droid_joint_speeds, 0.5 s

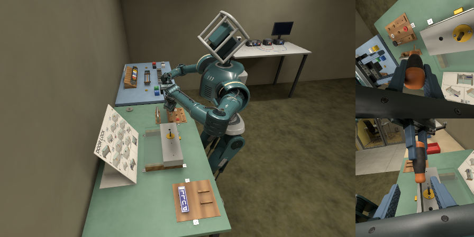R joints 51 55 -57 126 -59 41 -54, 339 -18 274, -8 96 -27, 99 10 6, 56. L joints 112 58 -102 128 120 -55 23, 346 86 282, -2 -60 -80, 63 61 -48, 28. Torso joints 435. Base. Camera 430 1019 887, -10 -80 -59, -99 13 -1

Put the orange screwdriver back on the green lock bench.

[0.03, -0.03, -0.04, -0.02, -0.02, -0.11, 0.21, 0.49, -0.02, 0.05, -0.08, 0.00, 0.15, 0.23, 1.03, 1.00, 0.000, 0.000, 0.000, 0.000]
